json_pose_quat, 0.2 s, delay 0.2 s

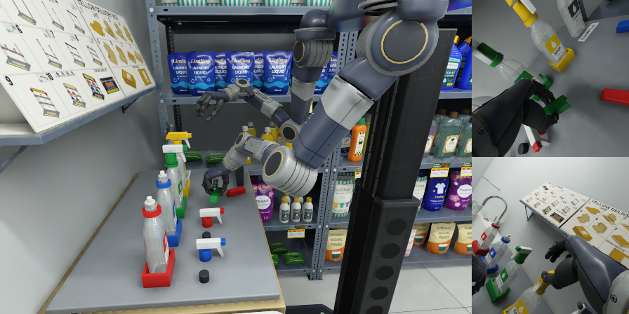R 454 -315 356, 48 42 -77, 58 50 64, 27, tips 15 26 125, 24 67 126, 7 68 125, -10 40 66, -21 39 59. L 415 -167 98, 4 -1 -100, -94 34 -4, 21, tips 15 -29 124, 23 -65 126, 6 -65 125, -10 -40 59, -21 -40 54. Base. Camera 383 679 563, -5 -93 -36, -100 5 -1
{"right": {"position": [0.454, -0.315, 0.356], "rotation": [0.141, 0.390, 0.855, 0.312], "gripper": 0.027, "thumb": [0.015, 0.026, 0.125], "index": [0.024, 0.067, 0.126], "middle": [0.007, 0.068, 0.125], "ring": [-0.010, 0.040, 0.066], "little": [-0.021, 0.039, 0.059]}, "left": {"position": [0.415, -0.167, 0.098], "rotation": [0.012, -0.575, 0.818, -0.016], "gripper": 0.021, "thumb": [0.015, -0.029, 0.124], "index": [0.023, -0.065, 0.126], "middle": [0.006, -0.065, 0.125], "ring": [-0.010, -0.040, 0.059], "little": [-0.021, -0.040, 0.054]}, "base": [0.000, 0.000, 0.000]}

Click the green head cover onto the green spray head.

{"right": {"gripper": 0.026, "thumb": [0.015, 0.025, 0.124], "little": [-0.022, 0.039, 0.059]}, "left": {"position": [0.422, -0.144, 0.174], "rotation": [0.021, -0.448, 0.893, -0.036], "gripper": 0.006, "thumb": [0.016, -0.040, 0.121], "index": [0.023, -0.060, 0.124], "middle": [0.006, -0.060, 0.123], "ring": [-0.010, -0.042, 0.056], "little": [-0.021, -0.041, 0.052]}}
